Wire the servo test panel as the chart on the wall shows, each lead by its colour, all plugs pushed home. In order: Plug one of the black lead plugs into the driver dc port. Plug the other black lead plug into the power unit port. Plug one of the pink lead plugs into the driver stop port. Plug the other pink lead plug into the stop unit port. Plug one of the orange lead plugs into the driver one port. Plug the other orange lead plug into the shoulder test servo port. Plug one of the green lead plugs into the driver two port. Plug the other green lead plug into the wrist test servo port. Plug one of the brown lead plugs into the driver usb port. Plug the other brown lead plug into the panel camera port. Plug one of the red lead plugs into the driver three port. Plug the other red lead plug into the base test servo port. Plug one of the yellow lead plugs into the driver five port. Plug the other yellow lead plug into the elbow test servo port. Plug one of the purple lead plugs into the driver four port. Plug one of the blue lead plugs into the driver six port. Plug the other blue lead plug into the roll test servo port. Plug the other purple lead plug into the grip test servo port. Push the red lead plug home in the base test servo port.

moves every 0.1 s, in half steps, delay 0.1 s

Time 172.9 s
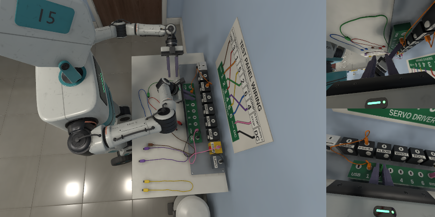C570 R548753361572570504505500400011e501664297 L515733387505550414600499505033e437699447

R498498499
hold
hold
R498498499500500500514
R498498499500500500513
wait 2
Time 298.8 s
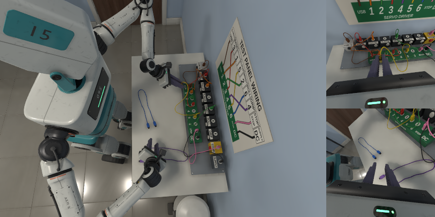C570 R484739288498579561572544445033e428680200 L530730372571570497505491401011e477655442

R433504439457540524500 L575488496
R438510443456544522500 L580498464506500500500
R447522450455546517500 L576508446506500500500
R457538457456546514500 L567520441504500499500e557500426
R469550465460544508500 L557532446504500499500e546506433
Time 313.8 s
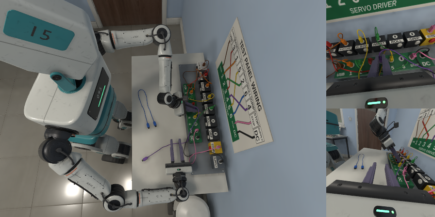C570 R515739293495517598600500505033e446707226 L549751340570571504505500400011e497665403

L497500482e503498476
hold
L501502511
L504500522
L504498522
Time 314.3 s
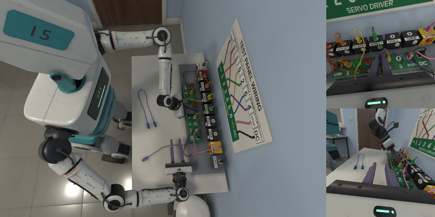C570 R515739293495517598600500505033e446707226 L548751338570571504505500400011e498665400

L502498513
hold
hold
hold
R494494505492498498500 L500502500
R484486512482498497500
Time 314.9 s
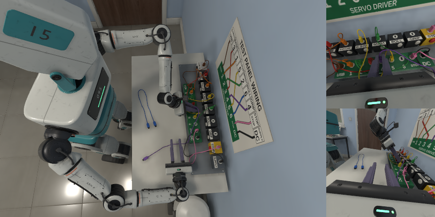C570 R515739293495517598600500505033e446707226 L549750340571571503505499400011e497665403

R470480522467498492500 L500506500
R457480531455498490500 L498512499
R444490537449496488500 L498516499
R437502541447494488500 L498522499
R434510544447492490500 L498528499
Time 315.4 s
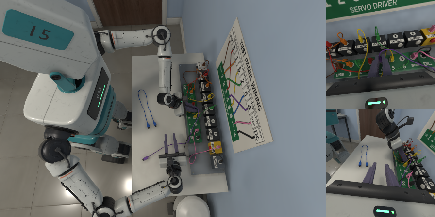C570 R506735299495549587600495508033e439699214 L549752340571570504506500400011e497666402

R432510544446492492500 L498528499
R432510544444492491500 L498526499
R437514541444490491500
R446524531445490493500 L496526501501502504500
R453536523445490495500
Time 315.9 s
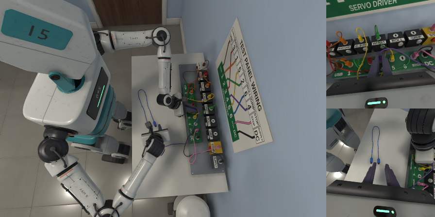C570 R487738311497587550598492520033e449688215 L549753340572569504506500400011e497668402

R464548514445490495500
R477552507449492497500
R487544502463494497500
R491528501475494499500
R496514501
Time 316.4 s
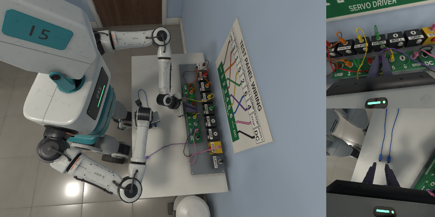C570 R478750315500600505595498530033e467685237 L549753340572569504505500400011e497668402

hold
R503502499500500500500
hold
hold
hold
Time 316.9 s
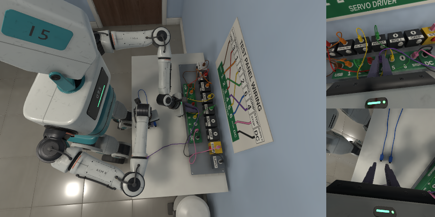C570 R477752315500600500595500531033e468685240 L549753340572569504505500400011e497668402

hold
hold
R504502499
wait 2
R502502501
hold
R501512503499502502500 L498520499
R501532504499504502500 L498510499
R500550506500506500500 L498502499
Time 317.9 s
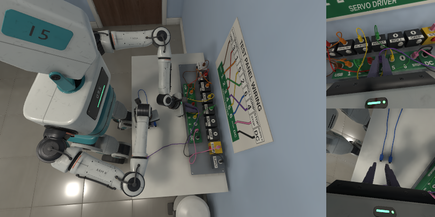C570 R478753315500600500595500531033e468686241 L549753340572569504505500400011e497668402

R501558509 L498500499
R500552508500504500500 L498498499
R499538504
R498522499
R500508500
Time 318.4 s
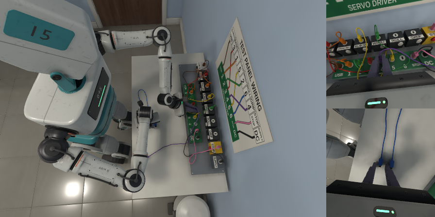C570 R478766317499600499596501527033e467692243 L549753340571571504505500400011e497667402

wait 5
R498500499
hold
R498500499
hold
hold
R500500500500500500467 L498498499500500500514
L498498499500500500513
hold
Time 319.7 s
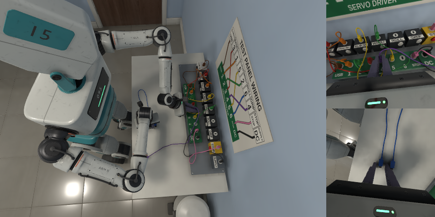C570 R477767317500600500596500527033e467693243 L549753340571571504505500400011e497667402

L497498501
hold
hold
hold
hold
R500490500502500501500
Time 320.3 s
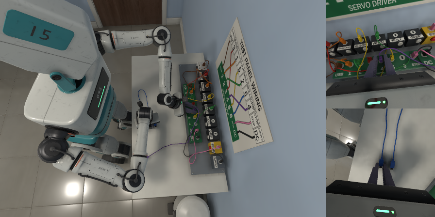C570 R477767317500600500596500527015e467693243 L549753340571571504505500400024e497667403

R502478501504500499500
R509462505515502500500
R516452509527504502500 L498498499
R522448511539506504500 L492490500
R527446515549508505500 L484478499e501482498
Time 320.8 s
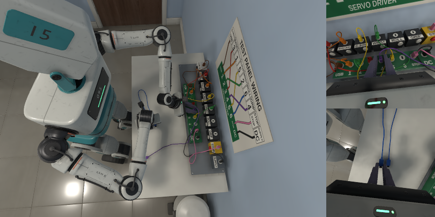C570 R480758318499599514597497525015e465690237 L548752340571571504505500400024e497667403

R537452516553508506500 L469458499e501470504
R543460516555508507500 L455440496500500500540e498464506
R552472516555508507500e452526460 L442432492497500501540e498462508
R558478516555506507500 L433430485496498501540e498464499
R560482515554506508500 L422442476492498500529e501476490
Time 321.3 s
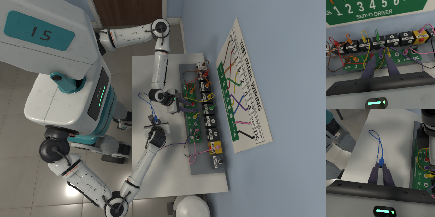C570 R491747322496580560599494515015e452694221 L537738339571571502505498400047e497659405

R562484511552508508500 L411460464487500500500e503490476
R563482511552506508500 L408466459484500499500
R560480510552506508500 L411472457484500499500
R558480510552506508500 L432480468487500500500
R555482507548504509500 L457488478491498501500
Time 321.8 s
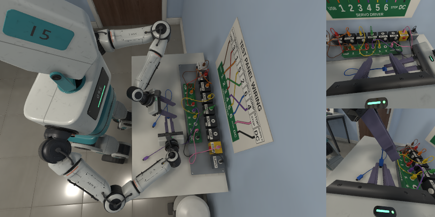C570 R508741325495541591600497507015e447706225 L513727329571570493505485401065e498656398

R540486506536502507500 L478494489496498501500
R526490504522502505500
R512496502510502501500
hold
hold
